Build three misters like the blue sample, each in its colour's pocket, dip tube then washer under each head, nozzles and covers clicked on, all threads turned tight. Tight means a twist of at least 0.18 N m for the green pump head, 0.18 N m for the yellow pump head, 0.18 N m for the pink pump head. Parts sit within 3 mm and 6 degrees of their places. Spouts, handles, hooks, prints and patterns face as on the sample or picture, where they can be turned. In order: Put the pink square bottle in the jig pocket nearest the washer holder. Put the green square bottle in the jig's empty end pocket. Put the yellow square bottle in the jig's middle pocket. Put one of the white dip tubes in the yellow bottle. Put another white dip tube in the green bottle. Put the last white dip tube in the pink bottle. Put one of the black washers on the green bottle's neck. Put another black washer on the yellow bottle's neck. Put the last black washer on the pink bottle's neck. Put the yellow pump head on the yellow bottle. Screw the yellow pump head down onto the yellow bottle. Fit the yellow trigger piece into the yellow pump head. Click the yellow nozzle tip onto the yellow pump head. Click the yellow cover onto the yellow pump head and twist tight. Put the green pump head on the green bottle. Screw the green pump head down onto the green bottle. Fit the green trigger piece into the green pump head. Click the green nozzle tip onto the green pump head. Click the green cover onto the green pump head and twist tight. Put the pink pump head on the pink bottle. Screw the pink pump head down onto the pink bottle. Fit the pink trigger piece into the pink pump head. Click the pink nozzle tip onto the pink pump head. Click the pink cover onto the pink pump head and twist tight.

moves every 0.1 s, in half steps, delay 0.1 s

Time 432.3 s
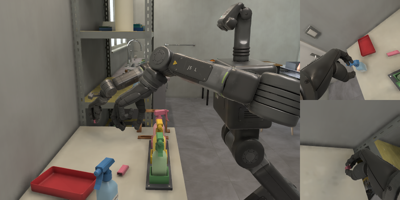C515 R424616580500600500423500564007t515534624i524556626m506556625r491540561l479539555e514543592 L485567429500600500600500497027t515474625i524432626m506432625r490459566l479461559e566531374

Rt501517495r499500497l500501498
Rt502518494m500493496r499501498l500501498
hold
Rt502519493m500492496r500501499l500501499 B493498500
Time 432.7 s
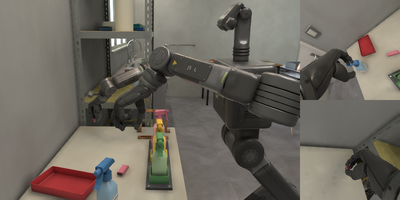C515 R424615580500600500423500564007t515534625i524556626m506556625r490540558l479540552e514543592 L485567429500600500600500497027t515474625i524432626m506432625r490459566l479461559e566531374

Ri498488495r500501499 B480493500
Rl500501499 B465488500
Rt502520493i497488495r500501499 B453484500
Rr500502499 B445481499
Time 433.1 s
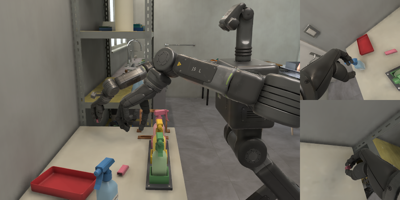C515 R433616583500600500423500563007t515534624i525555626m506556625r490541557l478542551e527542597 L494568432500600500600500497027t515474625i524432626m506432625r490459566l479461559e579532378

Ri496488495 B442480499
B444481499
B450484500
B460487500
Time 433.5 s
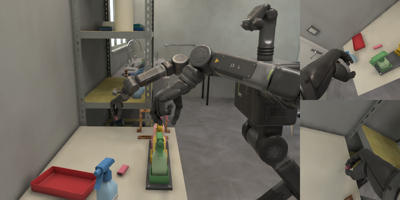C515 R459615591499600500423500564007t515534624i524556626m506556625r490543556l478542551e551543603 L519567440500600499600500497027t515474625i524432626m506432625r490459566l479461559e602531385

B474491500
B488495500
hold
hold
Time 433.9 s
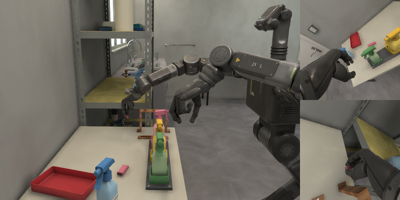C515 R469615594499600500423499564007t515534624i524556626m506556625r490543556l478542551e558543605 L529567443499600499600501497027t515474625i524432626m506432625r490459566l479461559e609531388

hold
hold
hold
hold
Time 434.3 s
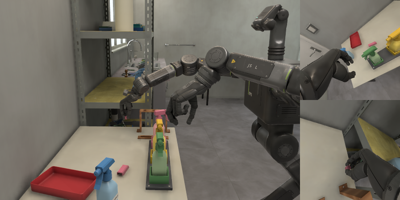C515 R467616593500600500423500564007t515534624i524556626m506556625r490543556l478542551e557543605 L527568442500600500600500497027t515474625i524432626m506432625r490459566l479461559e609531388

hold
hold
hold
hold
